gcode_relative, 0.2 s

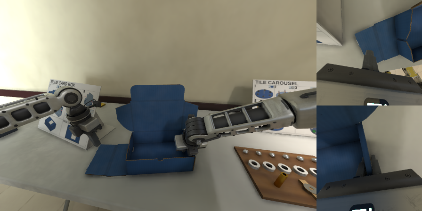R 510 -127 22, 49 -5 -87, 5 -99 9, 14. L 488 246 79, 8 -16 -98, -49 -86 10, 0. Base. Camera 131 0 409, 91 -1 -42, -1 -100 0

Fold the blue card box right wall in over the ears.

T1 G91 G1 X0.0 Y0.0 Z0.0 A0.0 B0.0 C0.0 S11.2
T2 G91 G1 X-3.6 Y26.4 Z-12.2 A-2.5 B0.2 C14.8 S0.0
